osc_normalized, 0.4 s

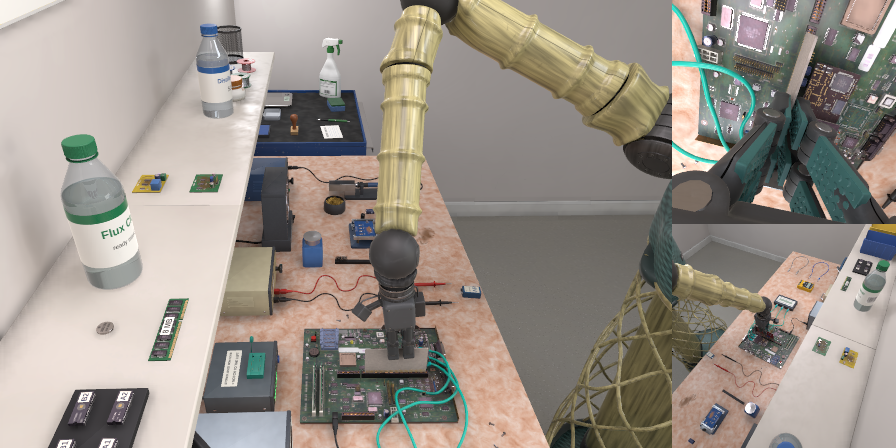R 541 -461 90, -7 11 -99, -73 -68 -2, 2. Camera 1145 -94 839, -62 -56 -55, -68 74 2

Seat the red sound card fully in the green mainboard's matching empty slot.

[-0.006, -0.001, -0.029, 0.000, 0.000, 0.000, 1.00]
